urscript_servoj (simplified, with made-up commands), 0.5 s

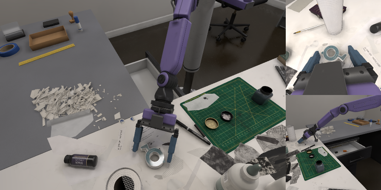R joints -32 -14 99 30 -57 -1 57, 582 564 217, 53 58 -62, 73 -68 0, 94. Camera 650 738 691, -21 -62 -75, -91 40 -8
servoj([-0.5575, -0.2490, 1.7204, 0.5255, -0.9984, -0.0177, 0.9869])
rq_move(0)

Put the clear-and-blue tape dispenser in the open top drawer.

servoj([-0.7098, -0.0620, 1.7499, 0.4936, -1.1640, -0.0378, 1.1370])
